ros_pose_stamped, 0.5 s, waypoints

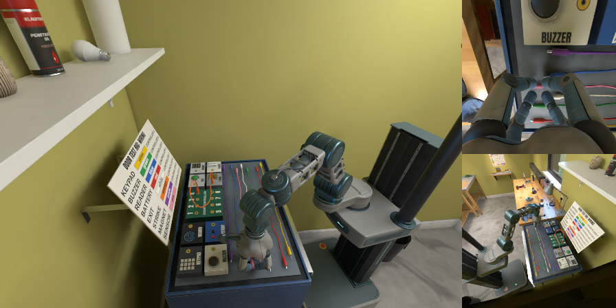R 622 207 998, 0 -1 -100, -81 -59 0, 20, tips 0 -19 157, 20 0 157, 0 20 157, -20 0 158. Base. Camera 771 561 1676, -19 -81 -55, -97 23 -1
pose: {position: {x: 0.6220, y: 0.2066, z: 0.9980}, orientation: {x: 0.891, y: -0.453, z: 0.001, w: 0.003}}
gripper: {position: 0.0202}
thumb: {thumb_x: 0.0000, thumb_y: -0.0193, thumb_z: 0.1572}
index: {index_x: 0.0200, index_y: 0.0000, index_z: 0.1573}
middle: {middle_x: 0.0000, middle_y: 0.0198, middle_z: 0.1573}
ring: {ring_x: -0.0197, ring_y: 0.0000, ring_z: 0.1577}
base: {forward: 0.0000, left: 0.0000, turn_left: 0.000}

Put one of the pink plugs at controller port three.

pose: {position: {x: 0.6222, y: 0.2067, z: 0.9919}, orientation: {x: 0.892, y: -0.453, z: 0.002, w: 0.002}}
gripper: {position: 0.0186}
thumb: {thumb_x: 0.0000, thumb_y: -0.0173, thumb_z: 0.1572}
index: {index_x: 0.0174, index_y: 0.0000, index_z: 0.1573}
middle: {middle_x: 0.0000, middle_y: 0.0173, middle_z: 0.1573}
ring: {ring_x: -0.0166, ring_y: 0.0000, ring_z: 0.1577}
